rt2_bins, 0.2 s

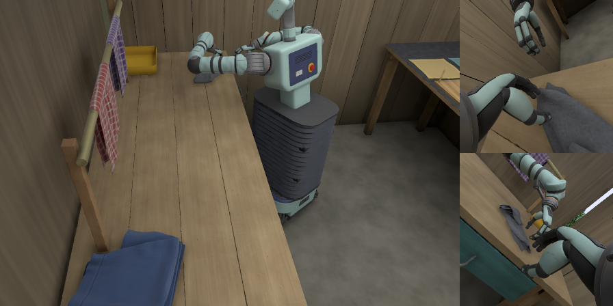R 473 -34 863, 23 36 -91, 50 76 42, 40, tips 13 13 104, 18 66 105, 4 66 105. L 541 98 847, -1 3 -100, -13 99 3, 40, tips 12 -13 104, 18 -65 105, 4 -66 105. Base. Camera -1019 1434 1893, 55 -52 -66, -66 -75 4

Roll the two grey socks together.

0 128 128 128 128 128 128 126 128 128 128 128 128 128 128 128 128 125 129 121 123 127 124 128 128 128 128 128 128 128 128 128 128 128 128 128
